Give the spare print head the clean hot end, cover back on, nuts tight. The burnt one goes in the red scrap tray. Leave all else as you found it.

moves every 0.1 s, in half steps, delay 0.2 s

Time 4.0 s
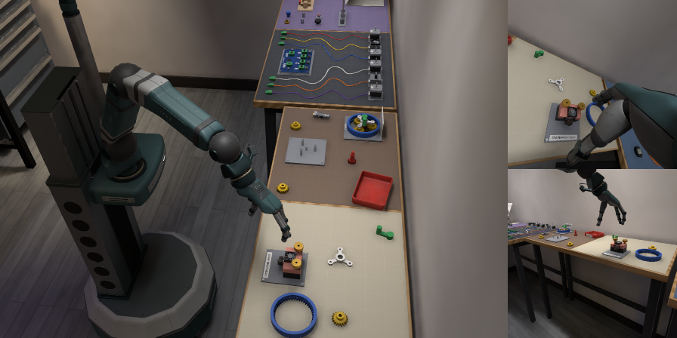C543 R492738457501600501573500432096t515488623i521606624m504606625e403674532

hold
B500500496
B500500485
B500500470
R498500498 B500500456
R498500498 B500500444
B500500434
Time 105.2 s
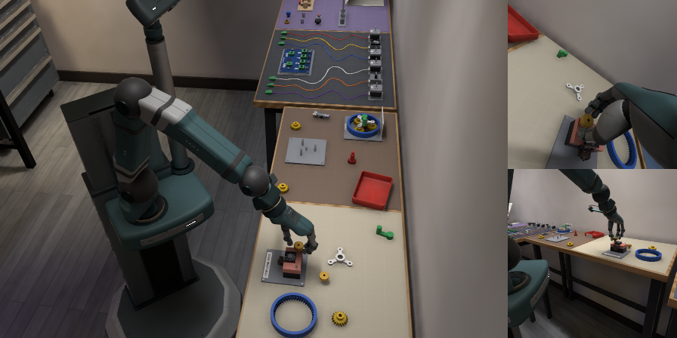C543 R512759455500600500589500454025t515525625i524564626m506567625e414667502

R498502501t500505500i499499499m500495500
Rt500501500m500495500
Rt500503499i500496499m500499500
Rt500506498i499494499m500498499
Rt501511497i499492498m500496498
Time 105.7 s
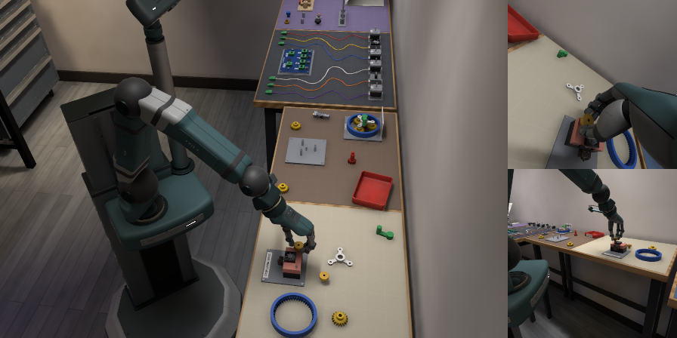C543 R512759455500600500589500454018t515529624i524563626m506562625e414667502

R500494500t500507498i499494498m500497498
R500484500
R500472504t500507498
R500462515500498500500t501508498
R503470530500494500500
R507484543500490500500t500503499i499499500m500499500
R507496554500488500500t499498502i500499502m500498502
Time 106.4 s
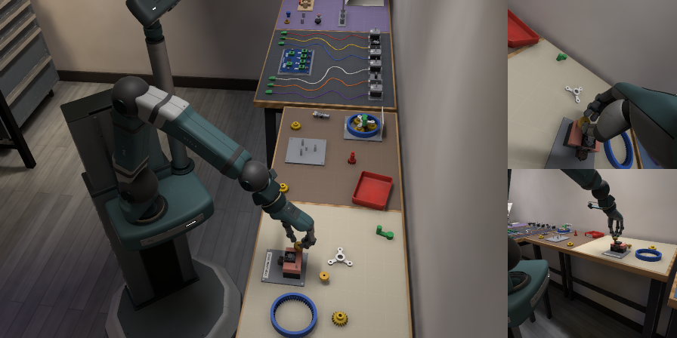C543 R512753458500600500590500456007t516536623i524557624m506560624e411666504

R507500563500486500500t499498502
R508512560500486500500t500499502i501497501m500497501
R506526552500488500500t500503501i500494500m500495500
R506536537t500505500i500494499m500494499
Rt500506500m500494500
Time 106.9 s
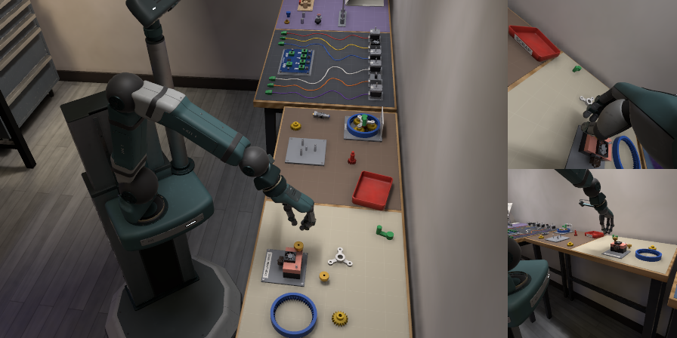C543 R513754471500600499594500466006t515535624i524555626m506557626e410666506

R502508505500500500500t500506500
Rt500503499i500498500m500499500
Rt501507497i499496499m500497498
R500492500t500504497i499498499m500500498
R499482498t500493500i501509501m501509500
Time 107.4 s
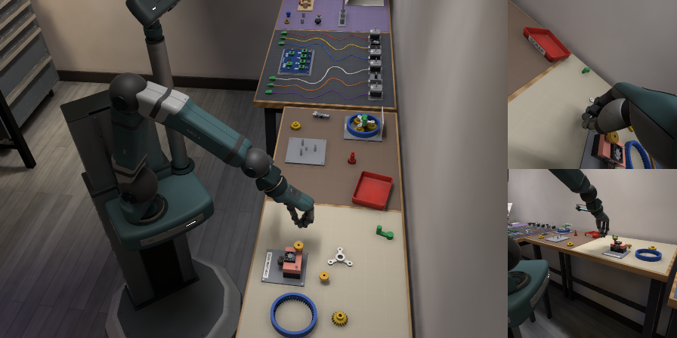C543 R514758475500600500595500468000t515541625i524551626m506551626e411666506

R498474495502504499500t500481501i501520501m500520501
R498472486505510498500t500478501i500521501m500522501
R496476471509520496500i499517499
R493486455512530492500
R491494442517538490500
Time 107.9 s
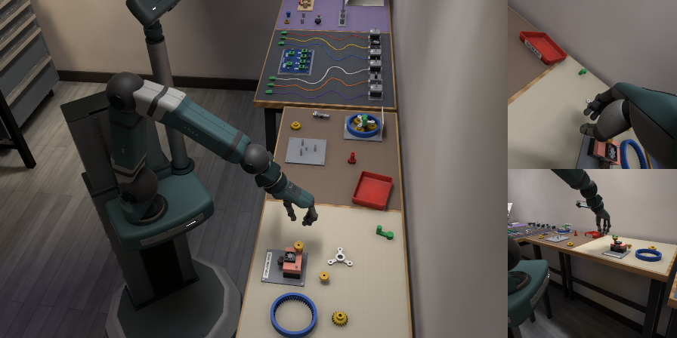C543 R514753473501600502593500463031t515524625i524569626m506571625e408666506

R490496434518544487500
R488498435518542487500
R489504448515534489500
R492516464510522493500
R495528480505512496500
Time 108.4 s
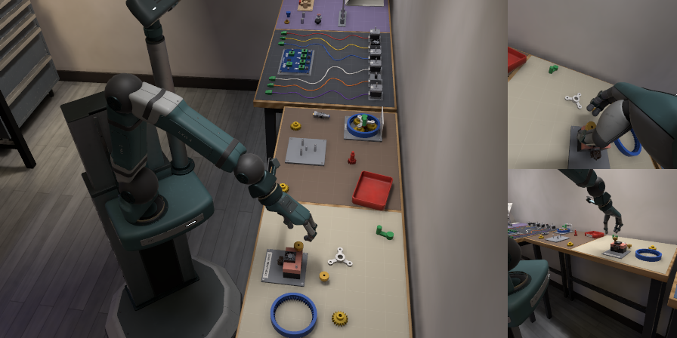C543 R512751459514598515574499433041t515519624i524575625m506575625e409666505

R495532489
R498528495
R499520498
R500512500
R498508501
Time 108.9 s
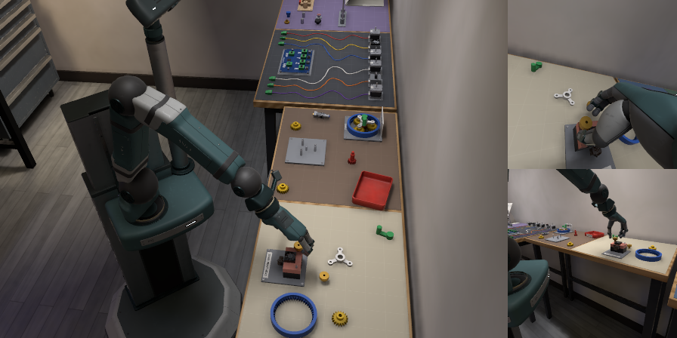C543 R512758455518597517568500427041t515519624i524575625m506575625e412666503

hold
R499502498
hold
R500502500
hold
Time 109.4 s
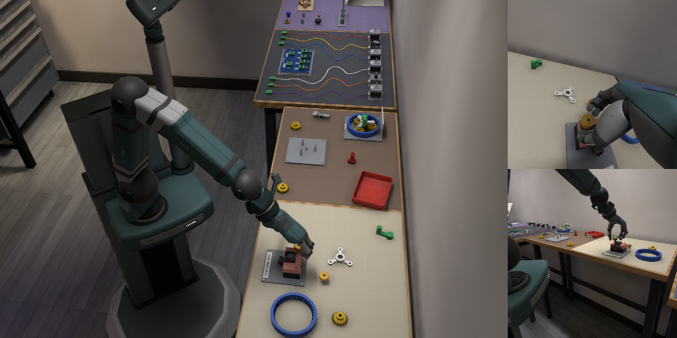C543 R511760455518597517568500427041t515519624i524575625m506575625e412667502

R500500500
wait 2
Rt500506500i500496500m500495500
hold
Ri500496500m500495500
Rt500504500i500496500m500495500
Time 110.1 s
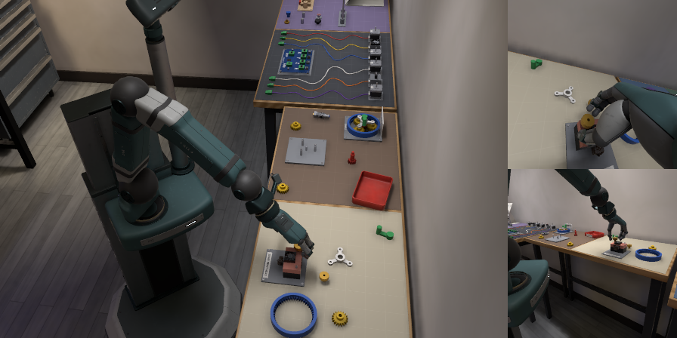C543 R511760455518597517568500427034t515523624i524572625m506571625e412667502

Rt500504500i500496500m500495500
Rt500504500i500496500m500495500
Rt500504500i500496500m500495500
Rt500504500i500496500m500495500
Rt500499500i500496500m500495500
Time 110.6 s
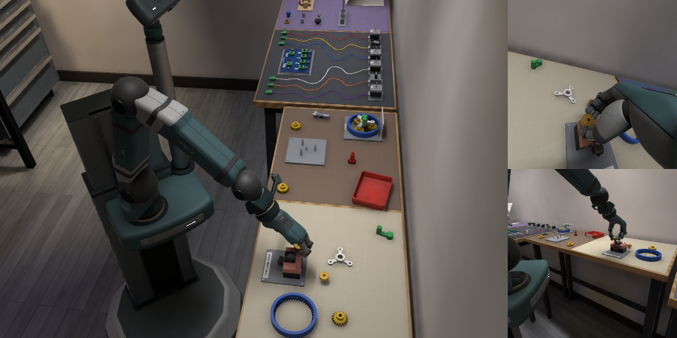C543 R511760455518597517568500427022t515528625i524566625m506564626e412667502

Ri500495500m500500499
Rt500502499i500499500m500498499
Rt501512497i500497499m500494498
Rt502520494i499493497m500490496
Rt502519494i499491497m500490496
R501498502497494503500
R503498501493484508500
R503498503488478512500m499490496
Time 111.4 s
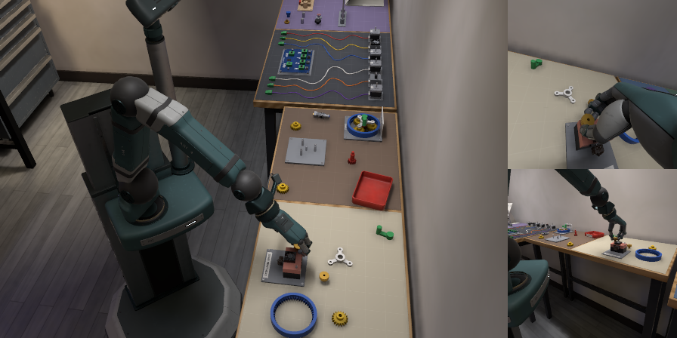C543 R511760455517597516569500428017t515530624i524562625m507562625e412667502

R503496503486474513500
R503496503483472512500t500519494
R504496505483472512500t500521493i498490497m499490495
R502496505486476508500t499524492i498489496m500489495
R502494504490482507500t498525491i498488496
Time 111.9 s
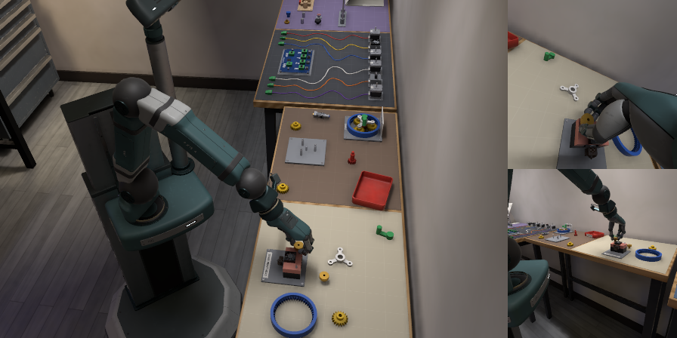C543 R511760455505600507583500444017t518530624i524563625m506560625e414667502

R502492504493488503500t498522493i498490497m500491496
R501494502t498517495i498492498m499492497
R500494500t500517495m499491496
R500494500
hold
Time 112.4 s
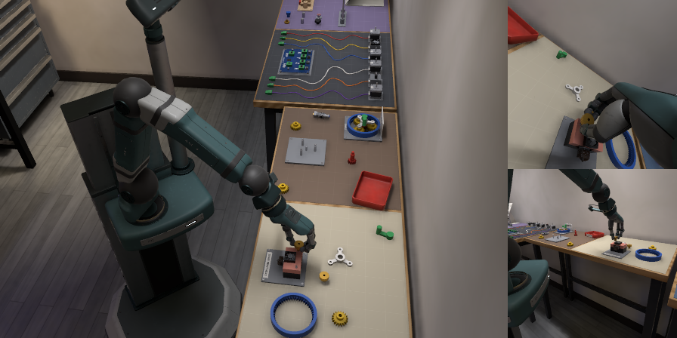C543 R512758455500600500589500454017t515530624i524562625m506561626e414667502

hold
hold
R499486503
R499476507
R500480520502500499500
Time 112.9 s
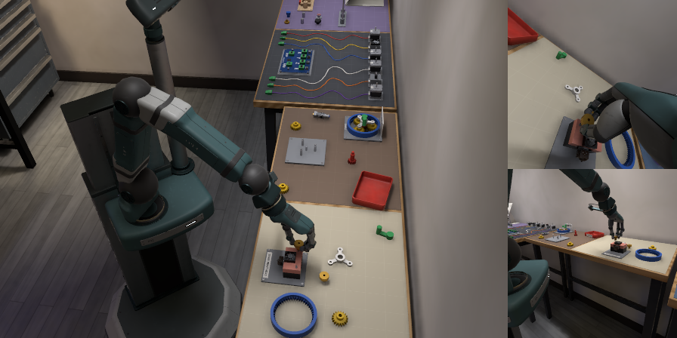C543 R512757455500600500589500454017t515530624i524562625m506561625e413667502

R504492533504498498500
R506502552505498498500
R508508565509498496500
R508514565509498496500
R506522557508498498500t501520493i498491496m500490495
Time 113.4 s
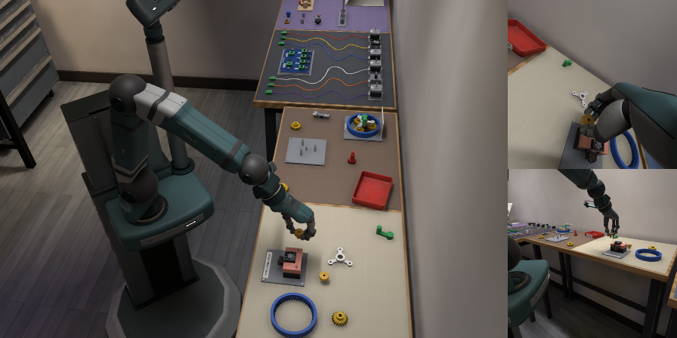C543 R513755466503600504589500455017t515530624i524562625m506561625e410666505

R505534540506498499500t501518494i498492497
R504546523m500491496
R501550513t501517495
R500546504
R501536502
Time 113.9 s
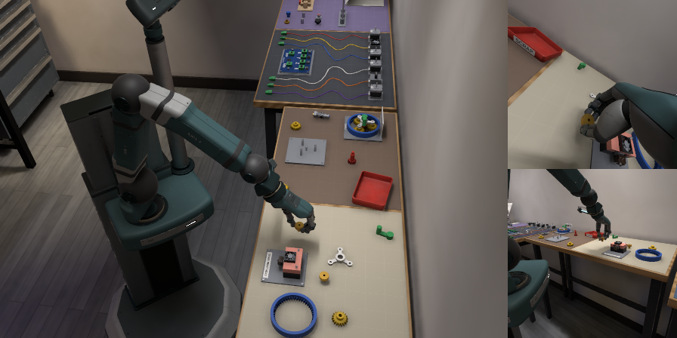C543 R514765475503600508590500456017t515530624i523562625m506561625e413667505

R500524500
R500518500
R500514500
R500510500
hold
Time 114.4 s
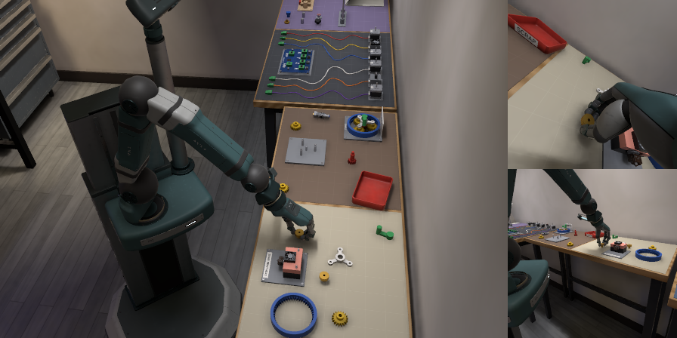C543 R514772475504600508590500456017t515530624i523562625m506561625e417668504

hold
hold
Rt500513496i499495498m500493497
Rt500505499i500498500m500498499
Rt500499500i500501500m500501500
Rt500497500i500503500m500503500
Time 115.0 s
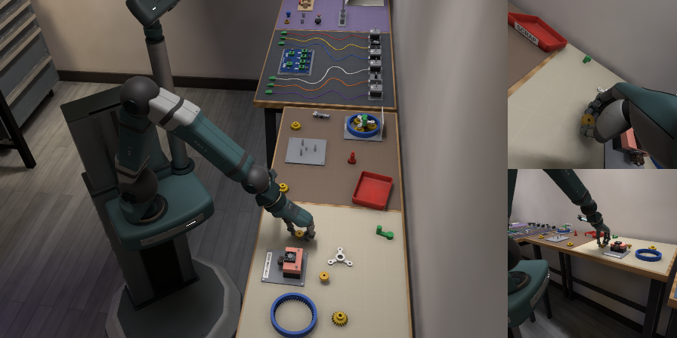C543 R514772475504600508590500456018t515529624i523563625m506561625e418668503

Rt500495500i500505500m500505500
Rt500489500i500513500m500514500
Rt500491500i500510500m500512500
Rt500495500i500506500m500507500
hold
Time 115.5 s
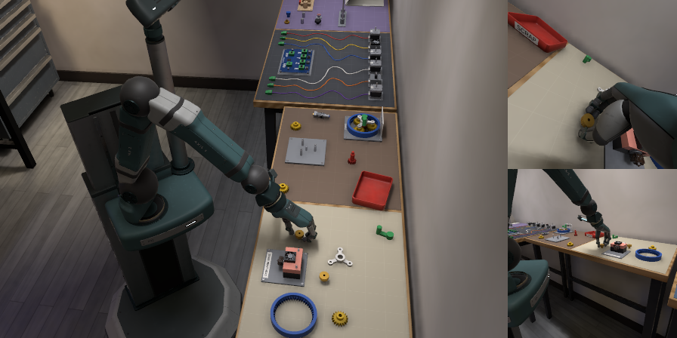C543 R514772475504600508590500456039t515520624i524574625m506573625e418668503

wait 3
R500486500t501492500i500508500m500509500
R500472500
R498456496
R498448492496496502500t500497500i500503500
R495448480492490506500
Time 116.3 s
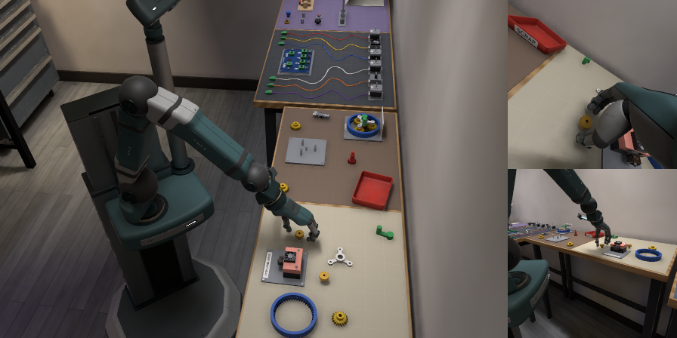C543 R514767475504600508590500456056t515512624i524582625m506583625e415667504

R491458467487486510500
R489470452482480513500
R489482441479474516500
R487488438479472516500
R486492440479474516500
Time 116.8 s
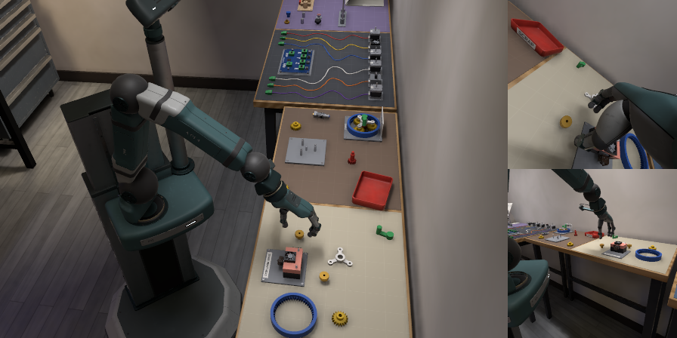C543 R511757465494600495595504470058t515510625i524583625m506584625e412666504

R488500450484478514500
R491510462488484512500
R494526477494490507500
R495534489496496502500
R498532496
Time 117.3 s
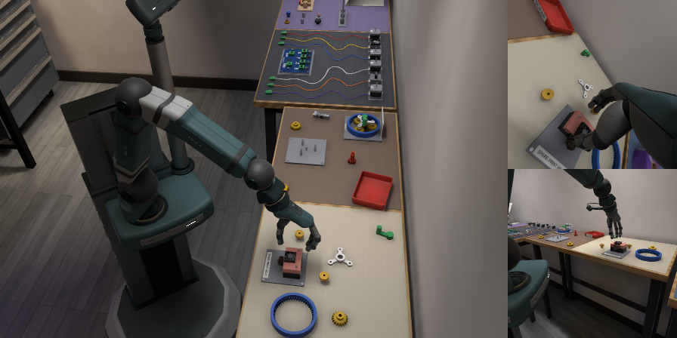C543 R509759453485597480598513486058t515510625i524583625m506584625e416667501

R499524498
R499514498
R500508500
R500504500
R500504500
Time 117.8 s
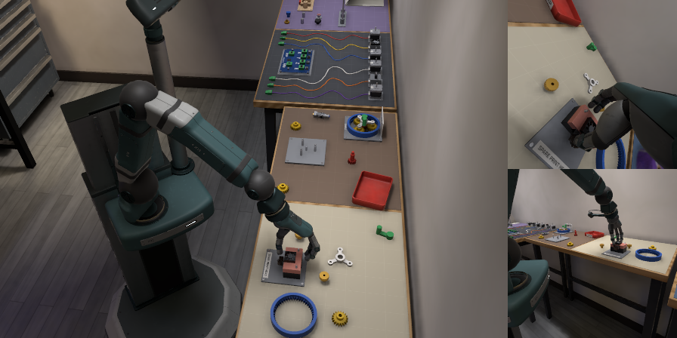C543 R508764452485597479598513487058t515510625i524583625m506584625e418668500

hold
hold
hold
Rt500505500i500495500m500495500
hold
Rt500505500i500495500m500495500
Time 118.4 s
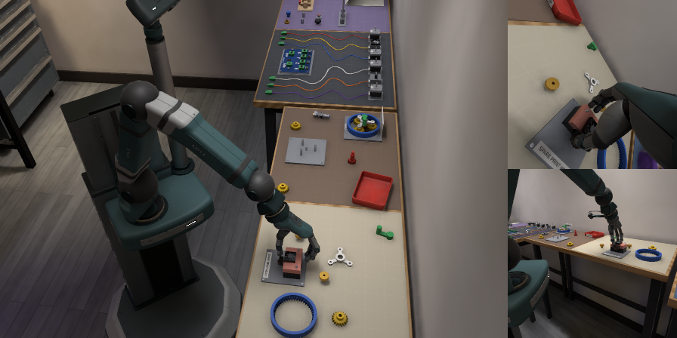C543 R508765452485597479598512487054t515512625i524581625m506582625e418668500

Rt500504500i500495500m500495500
Rt500504500i500495500m500495500
Rt500504500i500495500m500495500
Rt500499500i500501500m500495500
Rt500502500i500499500m500499500
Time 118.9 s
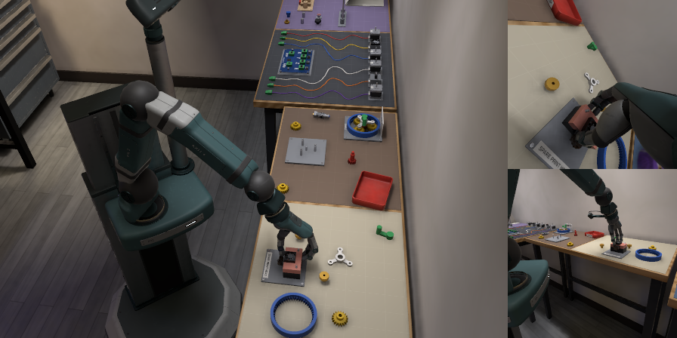C543 R509765452485597479598512487044t515517625i524576625m506575625e418668500

Rt500509499i500496500m500497499
Rt501516497i499492499m500494498
R498494501t501517497m500493498
R500484500t501517497i499491499m500491498
R500474500
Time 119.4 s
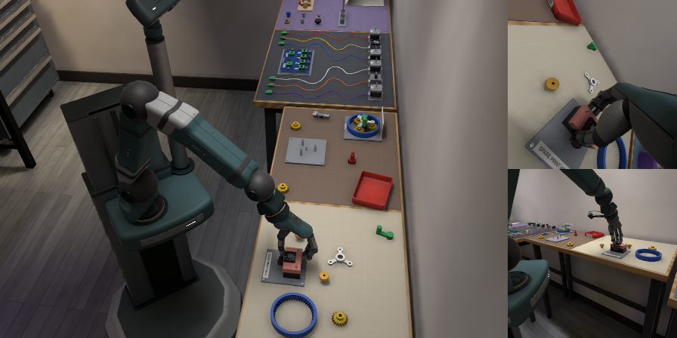C543 R508764453485597479598512487041t516519624i524575626m506574625e418668500

R500466500
R502464504i499491498
R506464508501498502500
R514470516500494500500
R521484526500492500500
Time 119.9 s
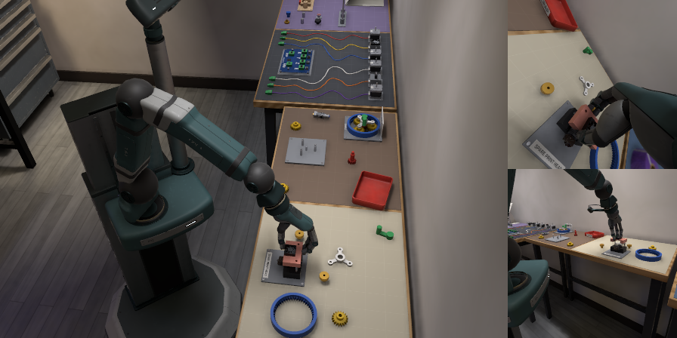C543 R509755454485597479598513488041t515518625i524575625m506574626e415667501

R532496540500488500500
R545504559500484500500
R556508574500482500500
R563508581500480500500
R563508581500480500500
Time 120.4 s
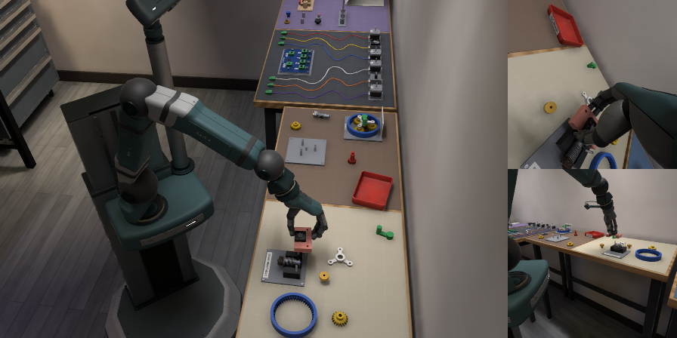C543 R519755465487597478599513499041t515518625i524575625m506574626e419668502

R556508574500482500500
R544510563500486500500
R536516550501490497500
R525528535501492497500
R514542520
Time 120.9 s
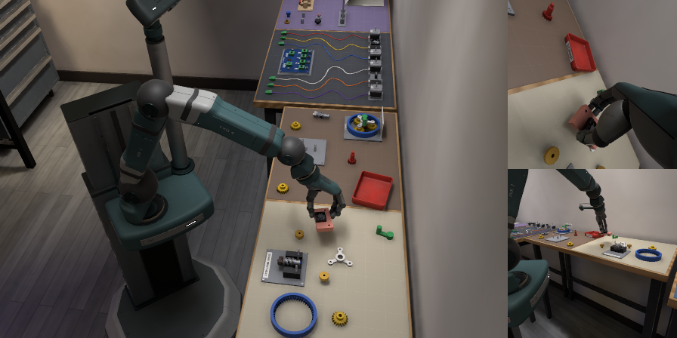C543 R532758482491597476598513514041t515518625i524575625m506574626e429671504

R505548511500498500500
R502546504
R501536502
R500526500
R498518501
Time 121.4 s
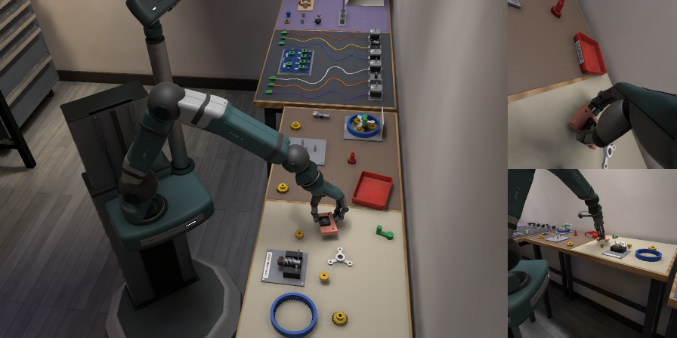C543 R534769485491597476598513516041t515518625i524575625m506574626e434673504

R500514500
R500512500
hold
hold
Rt500513498i500494499m500494498
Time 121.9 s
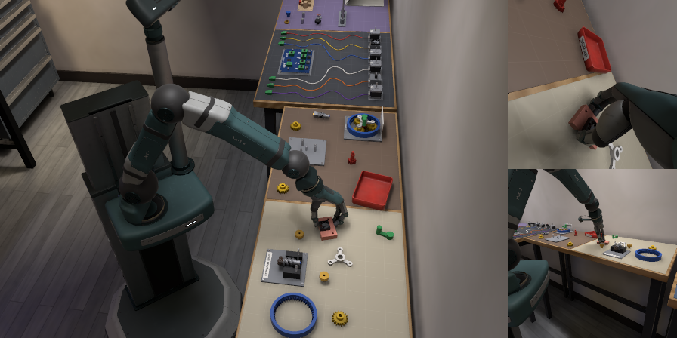C543 R534772485492597476598513516041t515518625i523575625m506574626e435674503

Rt500504500i500498500m500498500
Rt500499500i500501500m500501500
Rt500497500i500503500m500503500
Rt500496500i500505500m500505500
Rt500492500i500509500m500510500
Rt500494500i500507500m500508500
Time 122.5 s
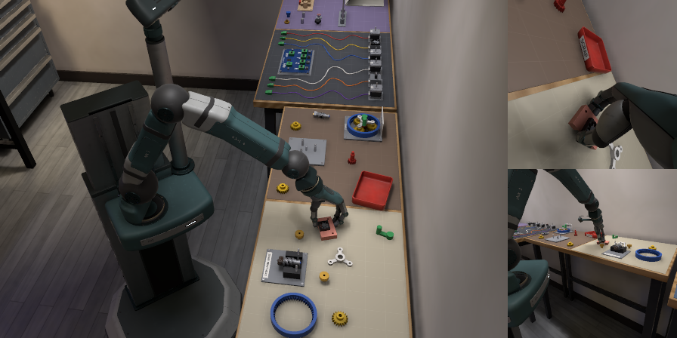C543 R534772485491597476598513516046t515515625i524577625m506576626e435674503

Rt500497500i500506500m500504500
Ri500504500
hold
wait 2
R499488498t500493500i501511500m500508500
R499474498i501512500
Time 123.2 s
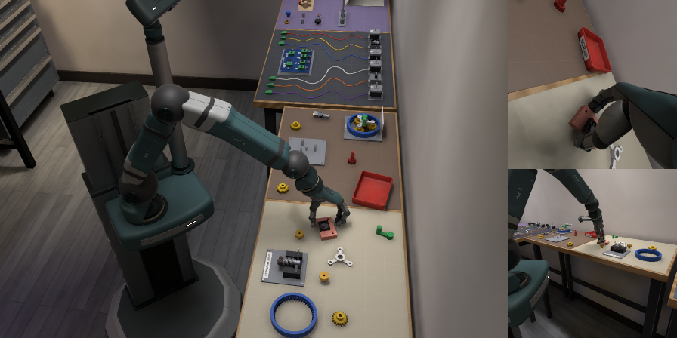C543 R534772485492597476598513516059t515510625i523584625m506583626e435674503

R498458496i500506500
R495448494500502500500i500499500
R485450482502506499500i500497500
R476458471502510499500
R466472460502514499500i500499500
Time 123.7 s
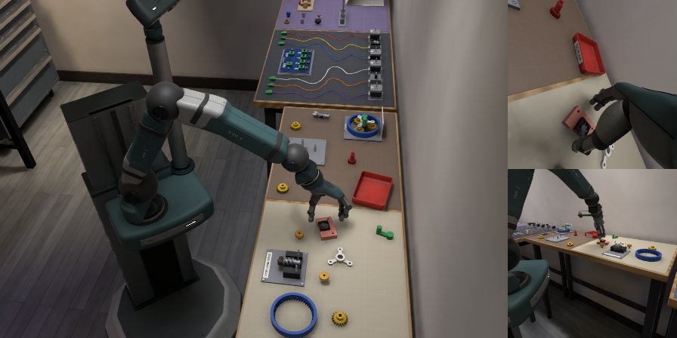C543 R534763484491597476598512515074t515503625i524593626m506591626e430672504

R460484450502518499500
R449490437504522498500
R440492426504526498500
R435490420503528497500
R437490419503528497500
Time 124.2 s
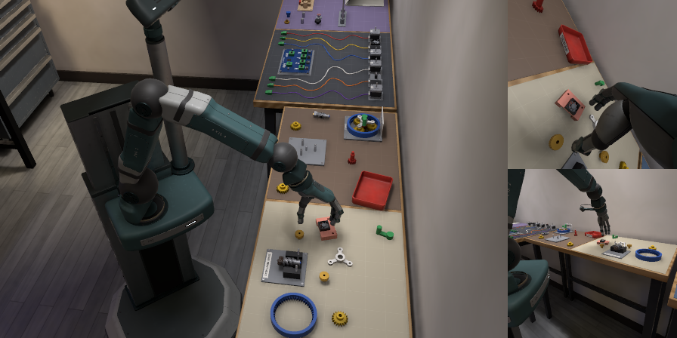C543 R521757470489598481599510497074t515503625i524592626m506591626e421668503

R443492427504526498500
R452496438502522499500
R463500453502516499500
R473506466500512500500
R484514479500506500500
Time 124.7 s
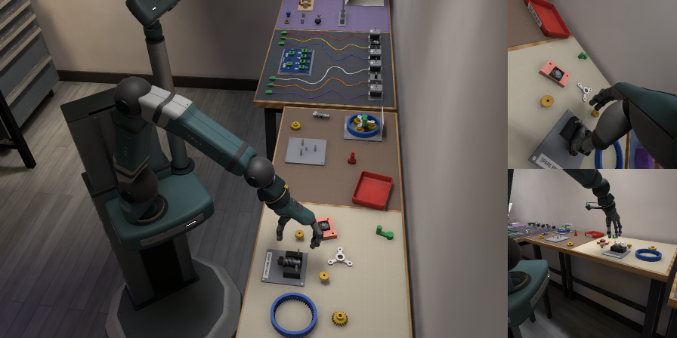C543 R508756454488598486597508476074t515503625i524592626m506591626e413667502

R491516489
R496512495
R499508498
R499506498
hold
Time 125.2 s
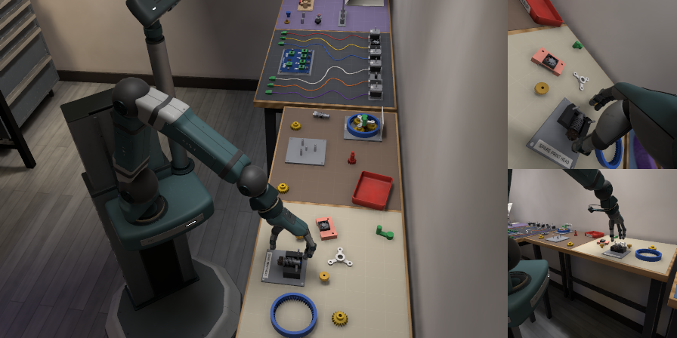C543 R506759451488598486596508473074t515503625i524592626m506591626e414667501

R500502500
hold
hold
hold
R498510501499500498500
R498522501
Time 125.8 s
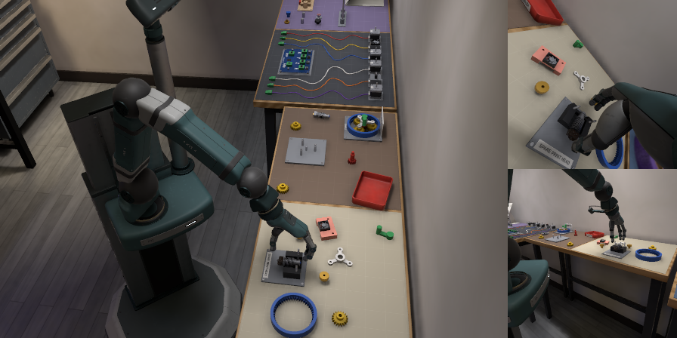C543 R506760451488598486596508473074t515503625i524592626m506591626e414667501

R499528498
R499532498
R500530500
R500524500
R500514500
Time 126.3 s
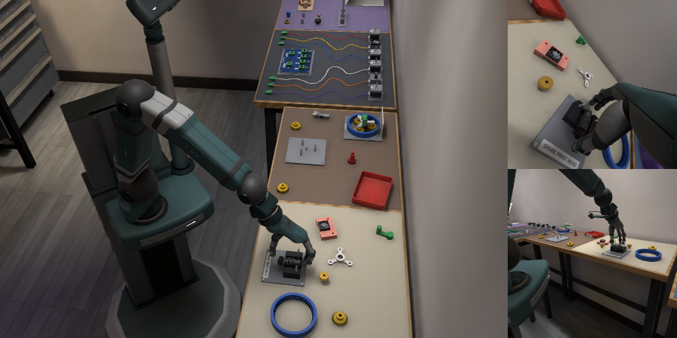C543 R505767451488598486596508473074t515503625i524592626m506591626e416668500

hold
hold
hold
Rt500503500i500496500m500495500
hold
Ri500495500
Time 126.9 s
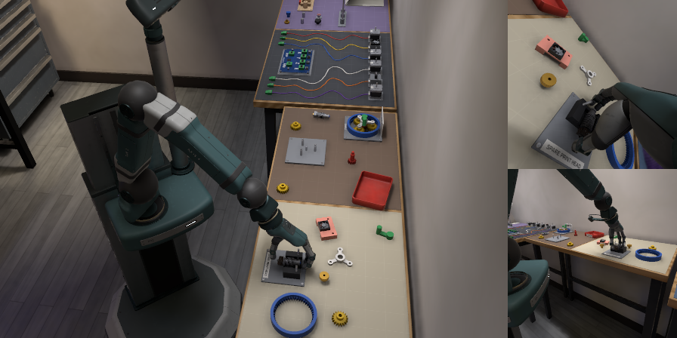C543 R505768451488598486596508473073t515503625i524591626m506590626e417668499

Rt500503500i500495500m500495500
Ri500495500m500495500
Rt500503500i500495500m500495500
Rt500503500i500495500m500495500
Ri500495500m500500499
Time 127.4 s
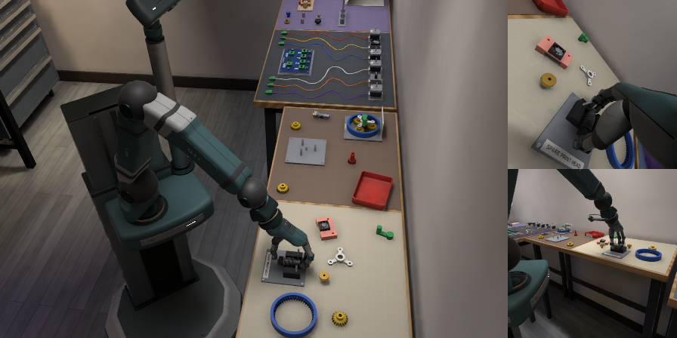C543 R505768451488598486596507473061t515507625i524583625m506583626e417668499

Rt500503500i500495500
Rt500503500i499500500
Rt500499500i500499500m500499500
Rt500503500i499497500m500497500
Rt500505500i500495500m500496500
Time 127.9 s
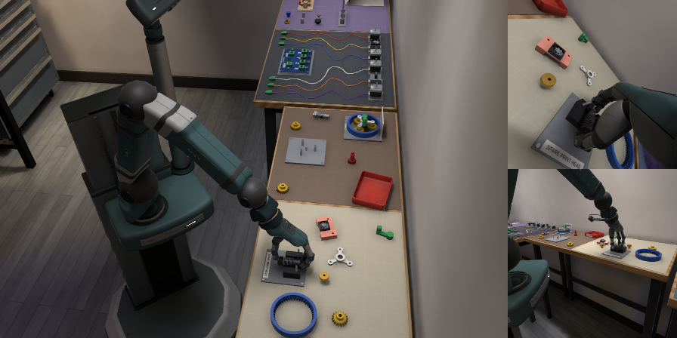C543 R505768451488598486596508473057t515510625i524581626m506583625e417668499

hold
R498492501t500505499i500495499m500495499
R498480501
R501462502
R503444503500498500500m500497500
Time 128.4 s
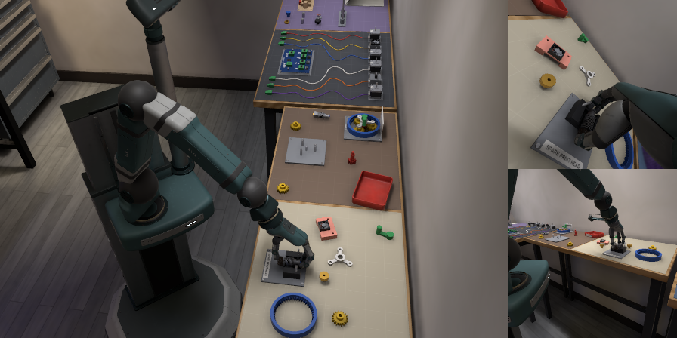C543 R505767451488598486596508473054t515511624i524578625m506581625e416668500

R512440512500494500500t500506500i499498500
R524446524498490501500
R536464536498486501500
R548482546497484499500
R558494559497480499500
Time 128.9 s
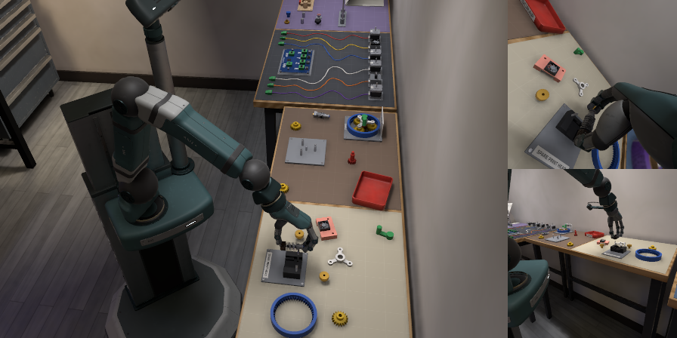C543 R511753457489598484598507481054t515510624i524579625m506581625e413667503

R570498571498476501500
R578500579497474499500
R580502582497474499500
R580500584497474499500
R580500584497474499500
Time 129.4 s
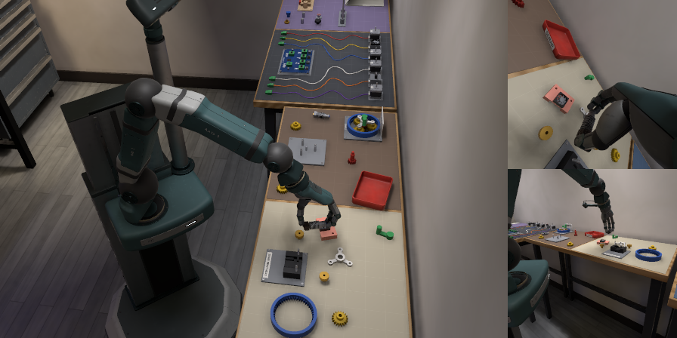C543 R530753475493598479600508503054t515510624i524579625m506581625e423669503

R581500586497476497500
R580500584497478497500
R580500582497478499500
R580502582497478499500
R580502582497480497500
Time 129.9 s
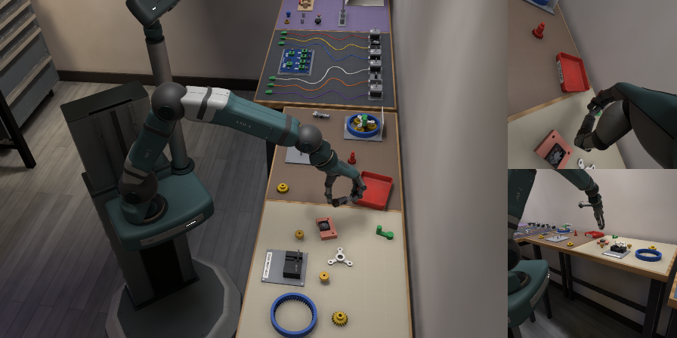C543 R550753494498597475597508522054t515510624i524579625m506581625e439676506

R577500581498482496500
R568500572498484496500
R555502558497486497500
R543510546499490498500
R533526533499494498500
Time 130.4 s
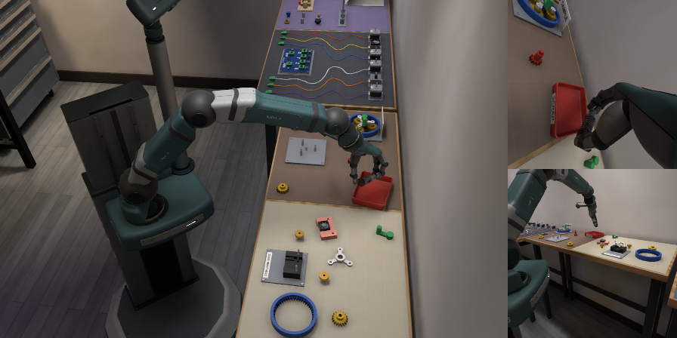C543 R569753513503596473592507538054t515510624i524579625m506581625e454686511

R522534523499496498500
R509530511
R502520504
R498512501
R500508500
